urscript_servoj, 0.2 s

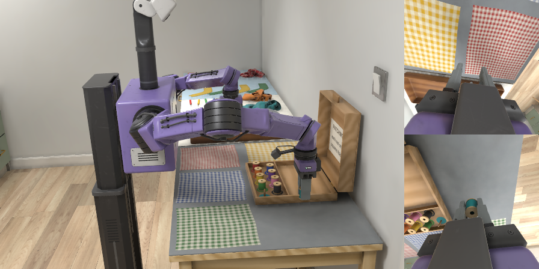R joints 119 43 49 97 -47 -81 66, 530 -239 96, 0 -1 -100, 0 -100 1, 27. L joints 160 100 28 136 -47 -127 -4, 348 339 139, 0 0 -100, -100 1 0, 42. Torso joints 669. Base. Camera 230 -1493 762, -1 94 -34, 100 -1 -5
servoj([2.0777, 0.7575, 0.8520, 1.6893, -0.8274, -1.4217, 1.1462]) # right
rq_move(182) # right
servoj([2.7901, 1.7455, 0.4821, 2.3694, -0.8129, -2.2175, -0.0672]) # left
rq_move(141) # left
set_torso([0.669])
set_base([0.000, 0.000, 0.0000])

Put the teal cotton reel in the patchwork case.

servoj([2.1077, 0.7059, 0.8634, 1.8256, -0.8458, -1.3816, 1.3006]) # right
rq_move(196) # right
servoj([2.7898, 1.7468, 0.4834, 2.3698, -0.8124, -2.2190, -0.0668]) # left
set_base([0.000, 0.000, -0.0006])
